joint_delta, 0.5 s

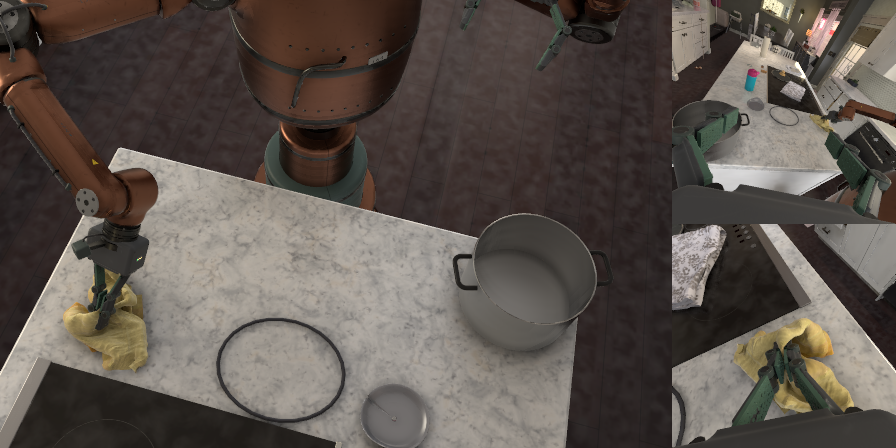R joints 29 92 -42 107 -132 63 82, 526 -580 56, 47 -43 -77, -68 -74 0, 2. L joints 26 60 33 137 -81 81 20, 379 200 433, 64 -68 -36, -68 -72 15, 138. Torso joints 518. Camera 1131 -367 1317, -47 19 -86, 28 96 6

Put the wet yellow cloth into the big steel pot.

R586524555571593596431502
